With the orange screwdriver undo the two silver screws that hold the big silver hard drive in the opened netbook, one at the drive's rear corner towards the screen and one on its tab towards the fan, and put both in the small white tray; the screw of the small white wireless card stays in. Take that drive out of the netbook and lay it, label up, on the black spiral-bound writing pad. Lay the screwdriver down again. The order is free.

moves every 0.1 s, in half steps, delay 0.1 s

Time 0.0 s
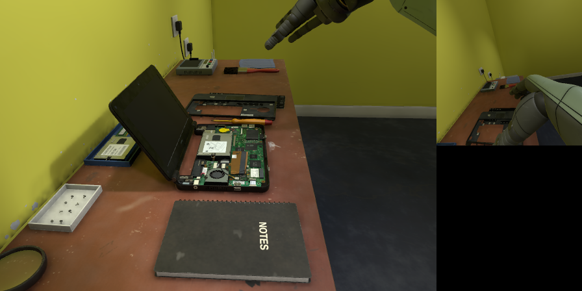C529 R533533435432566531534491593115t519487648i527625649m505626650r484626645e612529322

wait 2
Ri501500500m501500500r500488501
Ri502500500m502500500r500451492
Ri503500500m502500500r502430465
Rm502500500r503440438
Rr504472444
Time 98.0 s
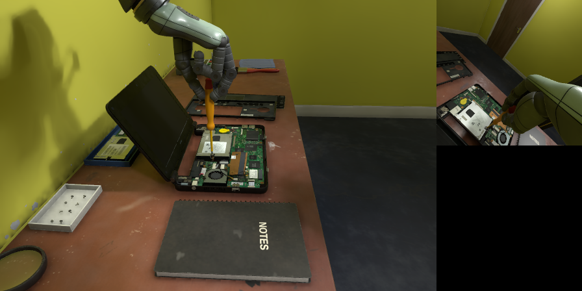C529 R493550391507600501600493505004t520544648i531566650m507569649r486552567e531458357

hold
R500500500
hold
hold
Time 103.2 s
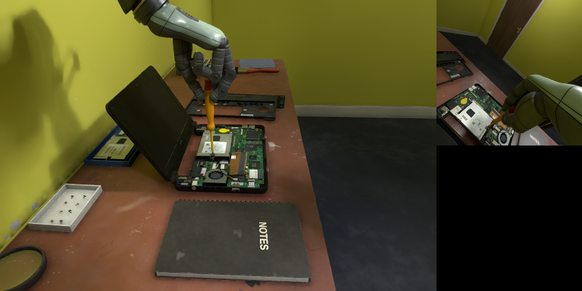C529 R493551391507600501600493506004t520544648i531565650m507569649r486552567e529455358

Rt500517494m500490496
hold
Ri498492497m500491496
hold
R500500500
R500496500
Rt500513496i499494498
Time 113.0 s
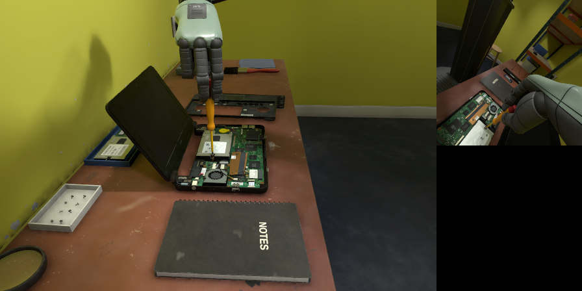C529 R494551392499600492508493401004t520545648i531566650m508569649r486552567e549465376

R502504499501480498500
hold
R500504500502498499500
hold
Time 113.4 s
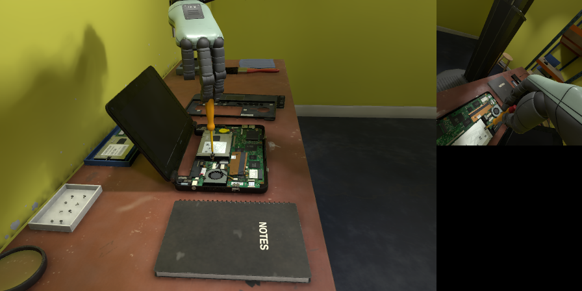C529 R494551391501600492524492403004t519545648i531566650m508570650r486552567e541457379

hold
R500500500
R501496502
R502494501500504500500
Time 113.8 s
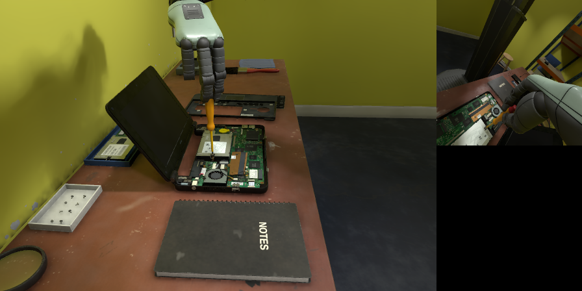C529 R493550391501600493525493403004t519545648i531566650m508570650r486552567e542457378

R502494499500510500500t501515495m499490495
R502494499500520500500t501513496i498494498
R502494499500532500500t501510497i499496498m499492496
R502498499500544500500t501511496m500491496
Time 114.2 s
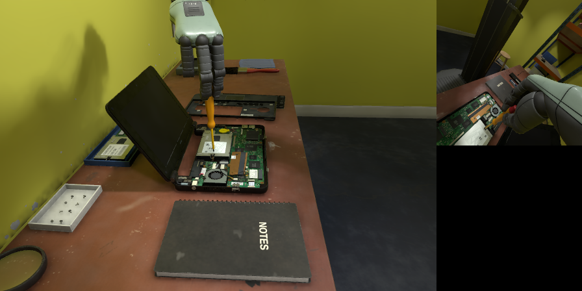C529 R494549392501600493516493402004t518545648i531565649m508570650r486552567e546463376

R504500501500554500500t501514496i498495498m500490496
R504500501499558502500t501515495i498494498m500489495
R504500499499558502500t501516495i498493498
R503502497501558502500t501516494
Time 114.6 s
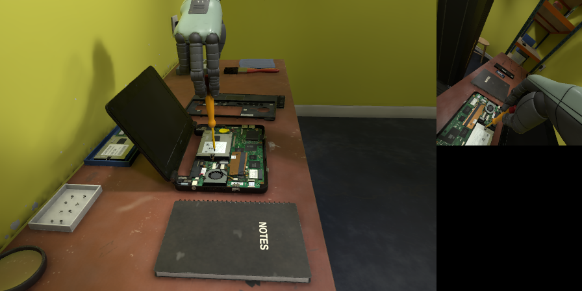C529 R494549392498600493478493403004t519545648i531566649m508570650r486552567e560476371

R503502497501558502500
R503500497499558502500
R504500499499558502500
R503502497501558502500
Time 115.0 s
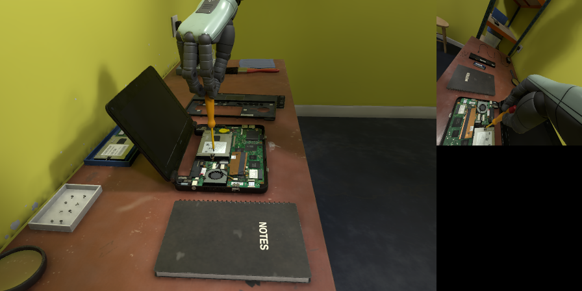C529 R495549391495600494438492422004t519545648i531565650m508570650r486552567e573486362

R503502497501558502500
R501500496501558502500
R501500496502558501500
R501502496502558501500t502516494
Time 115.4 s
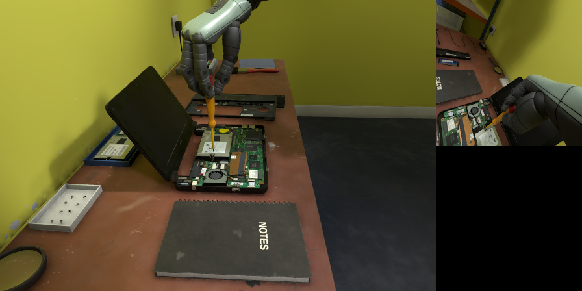C529 R495549391492600497411491456004t519545648i531565650m508570650r486552567e586493350

R501502496501558502500
R501502496500558500500
R499502496502556499500
R499500496502554501500
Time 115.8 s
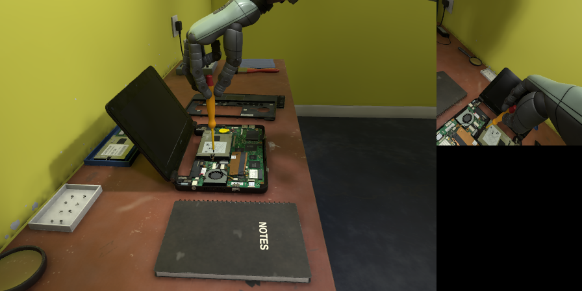C529 R495549390491600500400491499004t519545648i531565650m508570650r486552567e595496339

R499500498502550501500
R498500499502548499500
R498500499502548499500
R497502497502546499500t503516494i498493497
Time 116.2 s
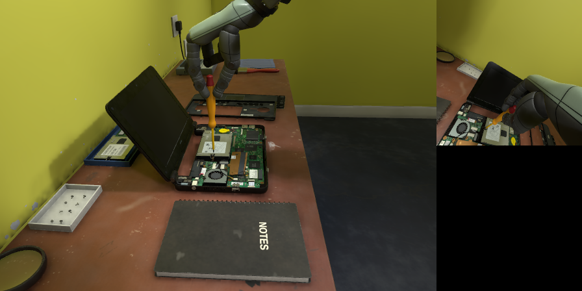C529 R495549390492600504408491538004t519545648i531565650m508570650r486552567e601497333

R497502497502546499500
R498500499500548500500
R498500499500550500500
R498500499502552499500
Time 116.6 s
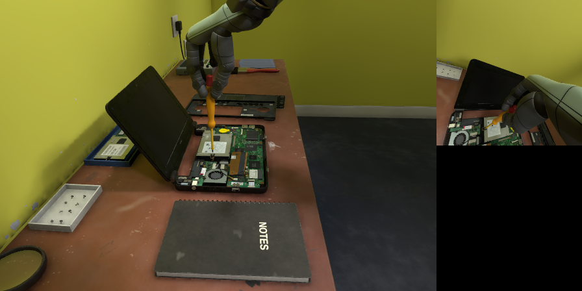C529 R495549390494600507427491568004t520545648i531566650m508570650r486552567e601497332

R498500499501554498500
R496500499499556498500m499488494
R496502499499558498500
R496500499500558500500
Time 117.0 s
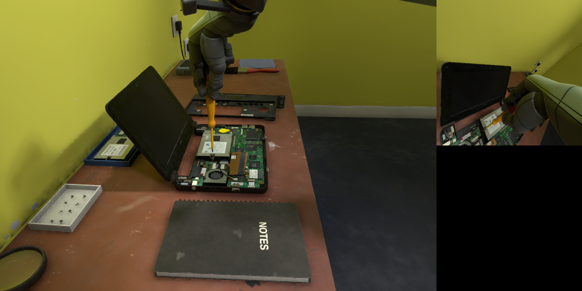C529 R494549389497600509461491592004t520545648i531566650m508570650r486552567e594496333

R496500499500558500500
R496500499499558498500
R496500501498560499500
R496500501498560499500
